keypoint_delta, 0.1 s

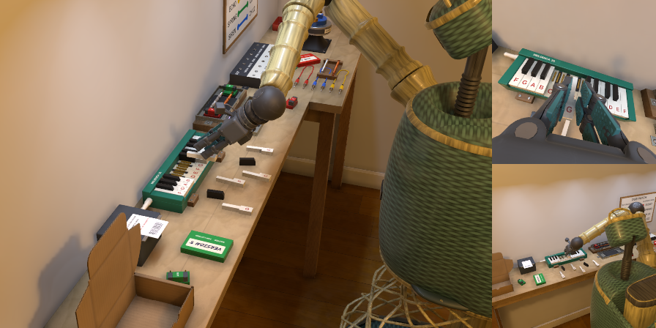R -83 859 1410, -70 69 19, 26 0 96, 18. Camera 973, 2 54 84, 100 -3 0

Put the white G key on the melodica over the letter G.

R478510529502500513498501494
